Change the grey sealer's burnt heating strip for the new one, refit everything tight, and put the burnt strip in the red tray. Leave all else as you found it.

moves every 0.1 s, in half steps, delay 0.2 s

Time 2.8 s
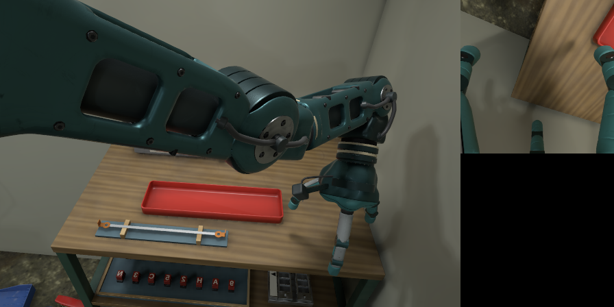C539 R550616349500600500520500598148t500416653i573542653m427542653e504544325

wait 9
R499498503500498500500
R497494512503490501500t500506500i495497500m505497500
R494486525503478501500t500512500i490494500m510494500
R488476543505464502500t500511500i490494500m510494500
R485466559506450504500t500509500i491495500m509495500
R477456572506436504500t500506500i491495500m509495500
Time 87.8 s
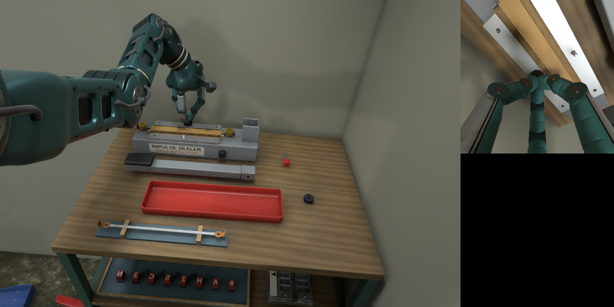C539 R474619444500600500405500470000t500494653i507504653m493504653e453566372

R499534498496388500500t500508497
R499534498496378500500
R501520497498406501500t500507497
R501496497498452501500
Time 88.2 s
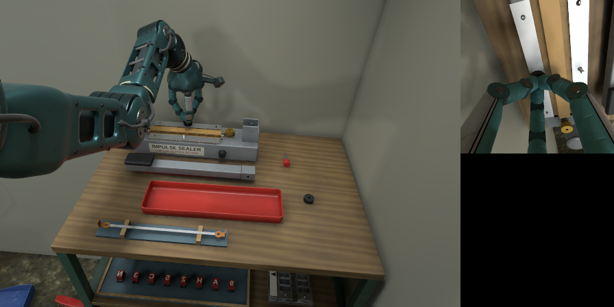C539 R474619444501600501435501424000t500494653i507504653m493504653e454573368

R502488499498516501500
R500488500500574500500
R497492499500610500500
R496496500502622499500
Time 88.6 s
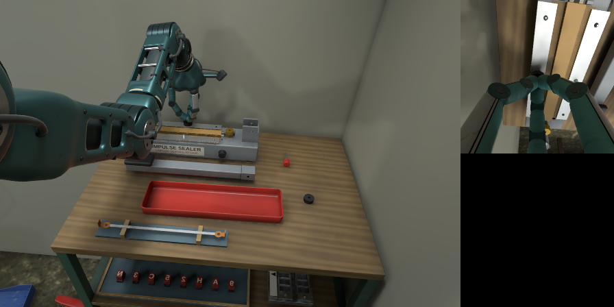C539 R474618444500600499448500415000t500494653i507504653m493504653e457577365

R499512503502594499500
R502536504502544499500
R501540502500482500500
R499534498498426501500t500508496
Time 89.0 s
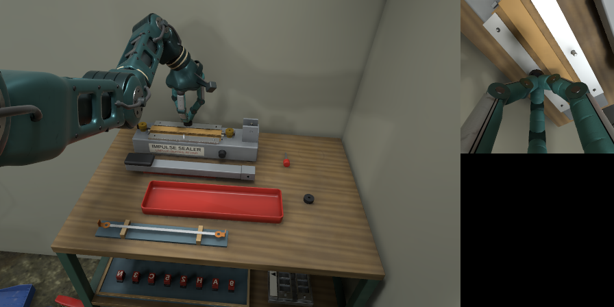C539 R474619444500600500405500470000t500494653i507504653m493504653e453566372

R499534498496390502500
R499534498496376500500t500507496
R501522497497400499500
R501498497498448501500
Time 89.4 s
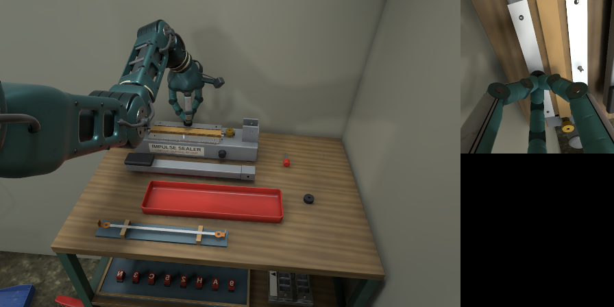C539 R474619444500600501434501425000t500494653i507504653m493504653e454573368

R502488499498510501500
R501486502500570500500
R497492499502608499500
R496496500502622499500
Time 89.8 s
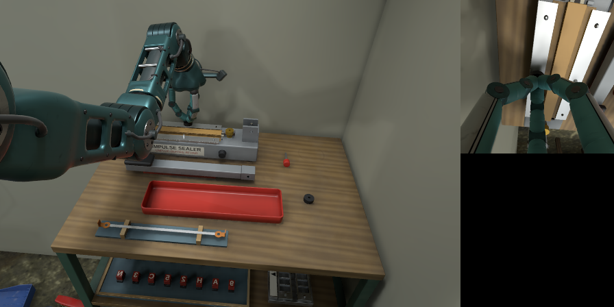C539 R474618444500600499450499414000t500494653i507504653m493504653e457577365

R499498503502596499500
R502498504501548497500
R503500501500514500500
R500500500500502500500t500505498i494497497m505497497
